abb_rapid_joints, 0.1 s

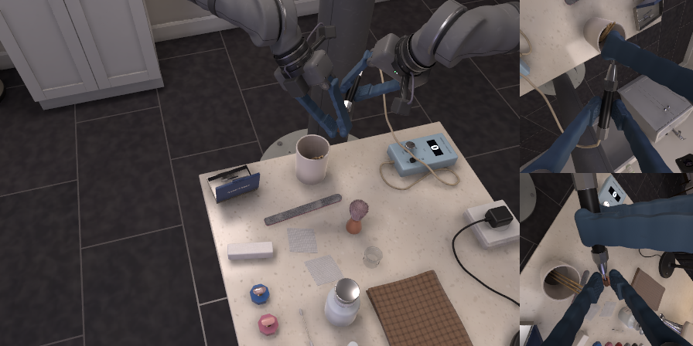R joints 81 20 -91 93 -106 61 -117, 530 115 932, 5 58 -81, 16 80 58, 11. L joints 70 51 -72 108 -98 91 -150, 445 118 961, -22 -54 -81, 14 -84 53, 17. Camera 1153 206 1611, -55 -23 -80, -36 93 -2
T_ROB_R: MoveAbsJ [80.9,20.2,-90.7,92.8,-106.3,60.6,-116.7], vmax, fine, tool0;
T_ROB_R: g_MoveTo 11.0;
T_ROB_L: MoveAbsJ [69.8,50.8,-72.2,108.0,-98.0,91.0,-150.3], vmax, fine, tool0;
T_ROB_L: g_MoveTo 17.5;

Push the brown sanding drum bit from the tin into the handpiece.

T_ROB_R: MoveAbsJ [80.9,20.2,-90.7,92.7,-106.2,60.6,-116.8], vmax, fine, tool0;
T_ROB_R: g_MoveTo 19.4;
T_ROB_L: MoveAbsJ [69.8,50.8,-72.2,107.9,-97.9,91.1,-150.4], vmax, fine, tool0;
T_ROB_L: g_MoveTo 0.0;
